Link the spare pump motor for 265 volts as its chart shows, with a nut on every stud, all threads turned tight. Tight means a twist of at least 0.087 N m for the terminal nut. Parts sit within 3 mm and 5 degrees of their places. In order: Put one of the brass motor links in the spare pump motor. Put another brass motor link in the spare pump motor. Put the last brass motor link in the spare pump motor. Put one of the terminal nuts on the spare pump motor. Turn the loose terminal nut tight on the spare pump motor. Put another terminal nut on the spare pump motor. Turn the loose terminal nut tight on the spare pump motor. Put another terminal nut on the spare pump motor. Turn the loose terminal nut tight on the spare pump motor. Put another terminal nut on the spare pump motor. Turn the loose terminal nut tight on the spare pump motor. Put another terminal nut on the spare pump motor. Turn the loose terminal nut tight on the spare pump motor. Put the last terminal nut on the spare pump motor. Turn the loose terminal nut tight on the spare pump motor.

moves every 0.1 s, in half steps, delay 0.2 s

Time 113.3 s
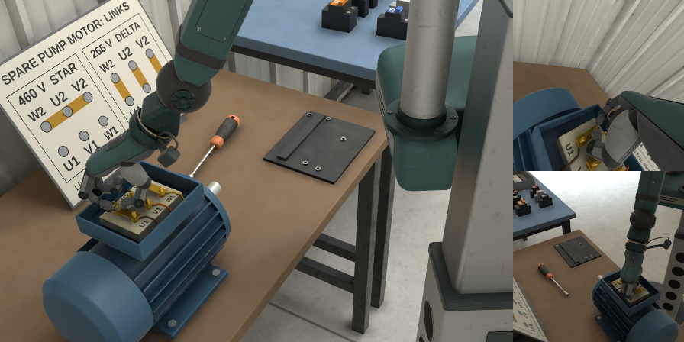C539 R430663434494599489401495509004t515534605i522561608m507544571e512539444

Rt501505500i499494499
Rt504507499i496493498
Rt505505499i496494498
Rt505504499
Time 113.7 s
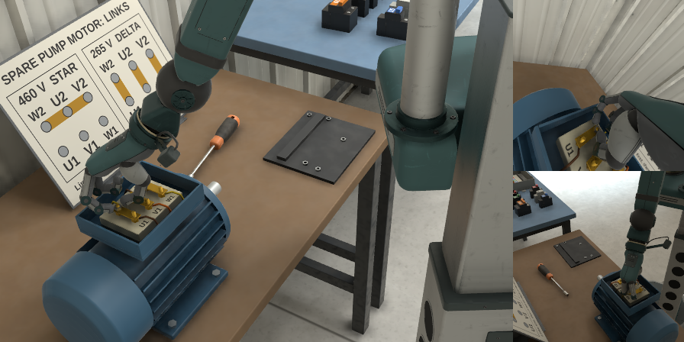C539 R430663434494599489401495509000t509537605i527555607m507544571e512539444

Ri497497498
Rt506504498i497497498
Ri496497498
Rt506504497i496497498
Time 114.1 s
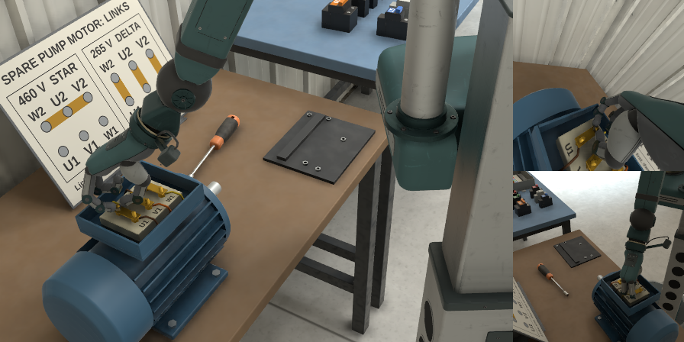C539 R431663434494599489401495509000t511537606i525555608m507544571e512539444

Rt505504497
Rt505504497i497497498
Rt505505498
Rt503500500i499501500
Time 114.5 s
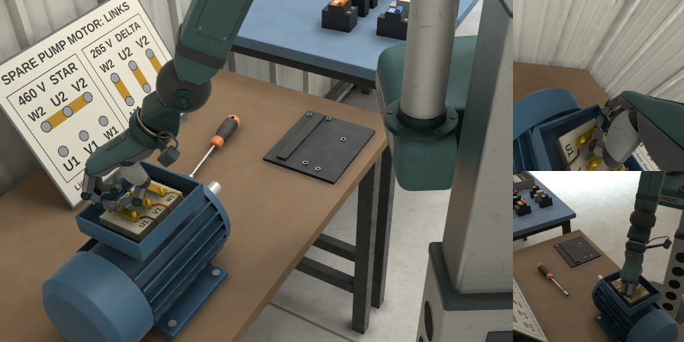C539 R430662434494599489401495509000t516536606i520556608m507544571e512539444

Rt502499499i499503499
Rt501498499i499505500
Rt499498499i501504500
Rt495498500i504502500
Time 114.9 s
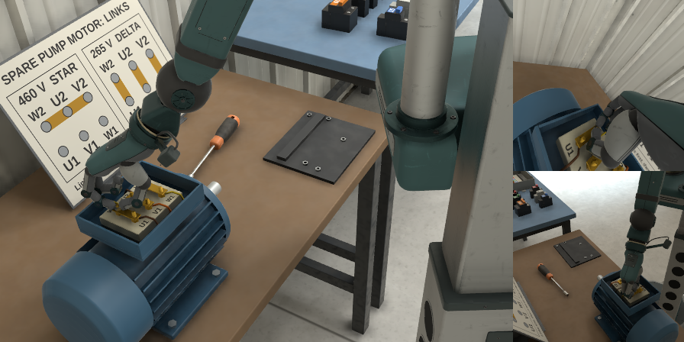C539 R431663434494599489401495509001t519535606i518558608m507544571e512539444

Rt491500500i508499500
Rt490501501i509497500
Rt494502500i506496500
Rt499504500i501495499
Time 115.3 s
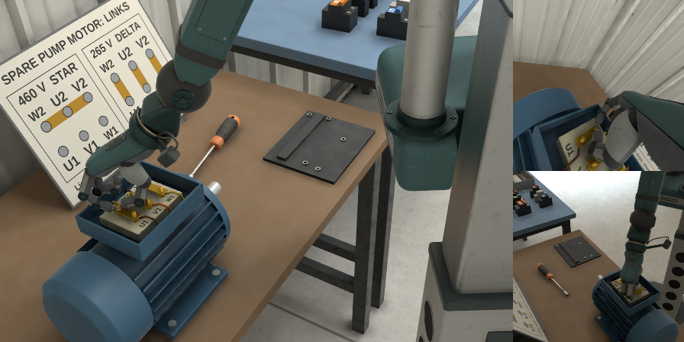C539 R430663434494599489401495509003t513534605i524560608m507544571e512539444

Rt503506499i496493498
Rt504507499i495493498
Rt505505499
Ri498497499
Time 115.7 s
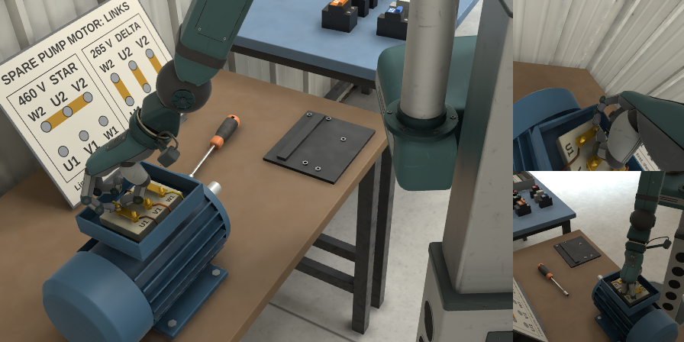C539 R431663434494599489401495509000t510537605i526554607m507544571e512539444

R500502500t506504498i498497498
Ri497497497
Rt506504497
Rt505504497i496497497
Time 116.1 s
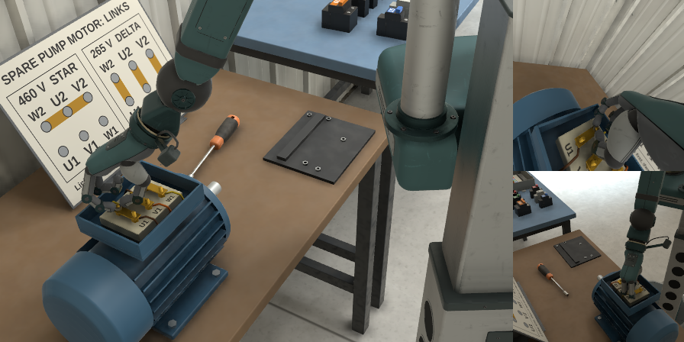C539 R431663434494599489401495509000t512537607i524555608m507544571e512539444

Rt506504497
Ri498496498
Ri499496498
Rt502499500i499502500
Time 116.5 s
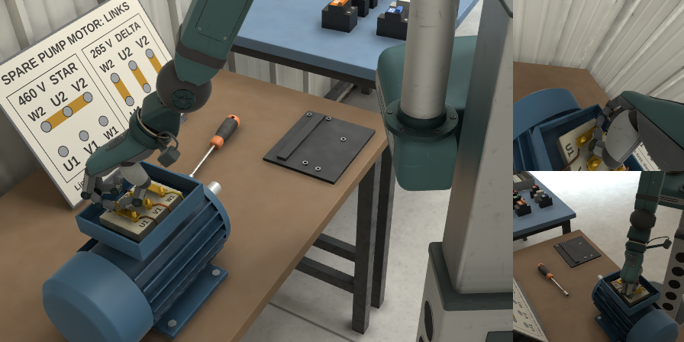C539 R430663434494599489401495509000t517536606i520557608m507544571e512539444

Rt502498499i499505500
Rt501497499
Rt497498499i503503500
Rt493500500i507500500
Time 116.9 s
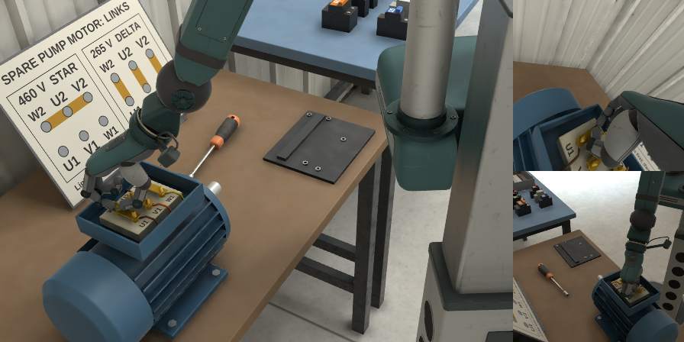C539 R431663434494599489401495509002t519535605i518559608m507544571e512539444

Rt490501501i509497500
Rt492502501i507496500
Rt496503500i502495499
Rt501506499i498494499
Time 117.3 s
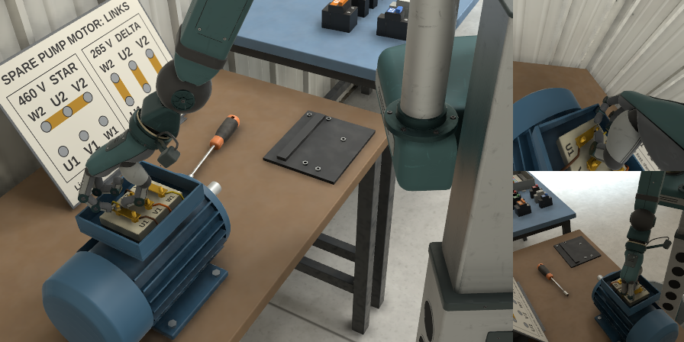C539 R430663434494599489401495509003t511534605i526560608m507544571e512540444

Rt504507498i496493498
Rt505505499i496495499
hold
Rt505504498
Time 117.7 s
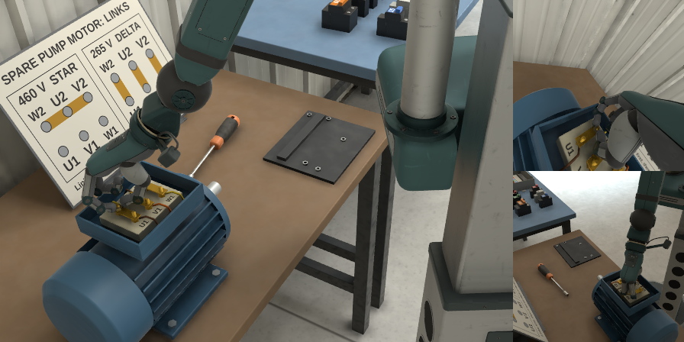C539 R431663434494599489401495509000t510538606i526554608m507544571e512539444

Rt505504498i497497498
Rt506504497
Rt506504497i497497497
Rt506504497i497497497
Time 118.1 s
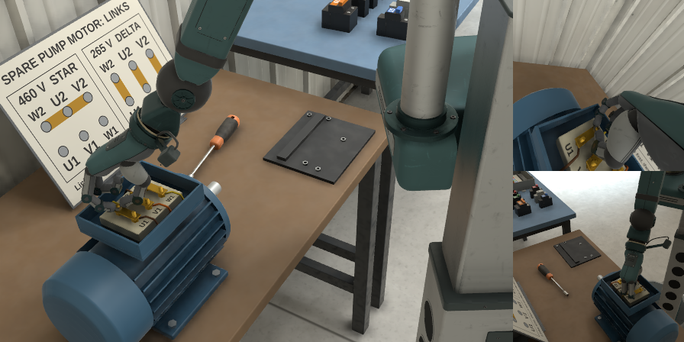C539 R430663434494599489401495509000t512537607i523555609m507544571e512539444

hold
Rt504504498i498496498
Rt502499500i499500500
Rt502498500i499503500
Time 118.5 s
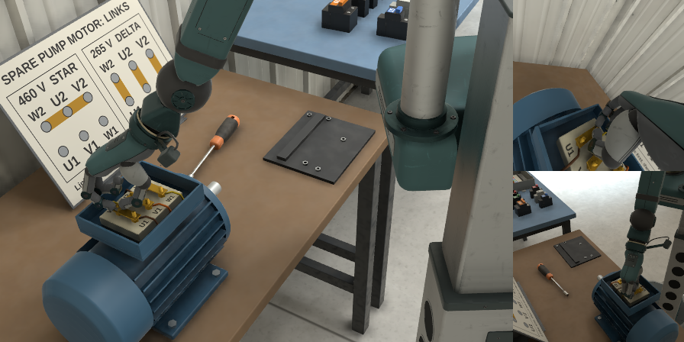C539 R430663434494599489401495509000t517536606i519557608m507544571e512539444

Rt501497499i499505499
Rt499498500i501505500
R500500500t494499500i505502500
Rt491501500i509498500
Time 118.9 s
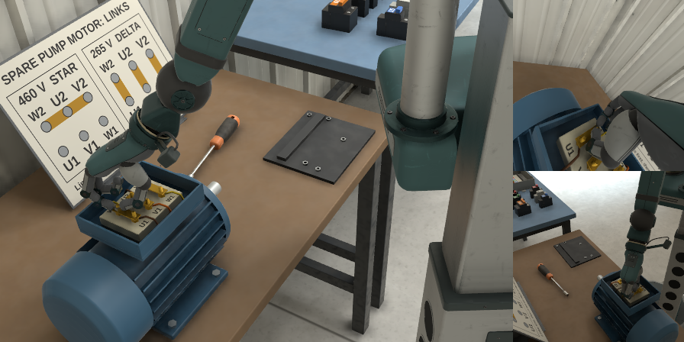C539 R430663434494599489401495509003t519534605i518560608m507544571e512540444

Rt490502500i508496500
Rt495503500i505495500
Rt500504499i500495499
Rt504506499i496493498
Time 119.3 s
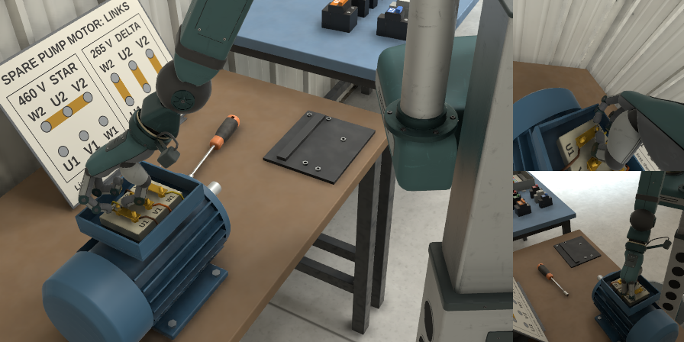C539 R430663434494599489401495509002t509535605i527559608m507544571e512540444

Rt505506499i496494498
Ri497496499
Rt504504498
Rt505504498i497497498
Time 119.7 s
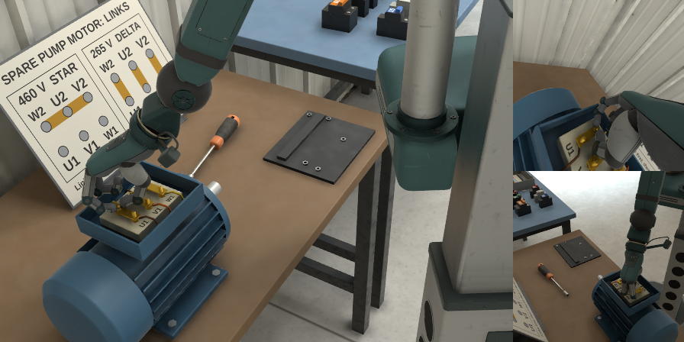C539 R431663434494599489401495509000t511537606i525554608m507544571e512540444

Ri497497498
Rt505504498i496497498
Rt505504497
Rt506504497i497497497
Ri498496497
